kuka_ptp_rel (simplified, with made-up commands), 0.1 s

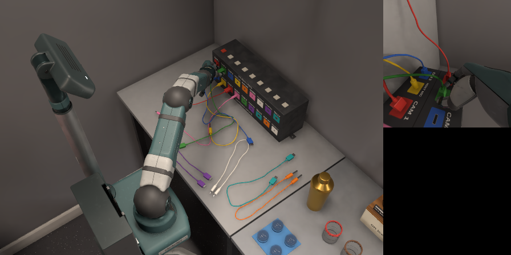R joints -42 60 68 -12 -62, 681 520 140, 79 -1 -61, 6 100 7, 18, tips 15 24 124, 15 70 126, 7 43 70. Torso joints 697. Base. Camera -115 -640 1497, 29 55 -78, 84 -53 -6

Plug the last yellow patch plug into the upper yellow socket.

PTP_REL {A1 -0.78, A2 -2.99, A3 4.56, A4 -1.65, A5 0.37}
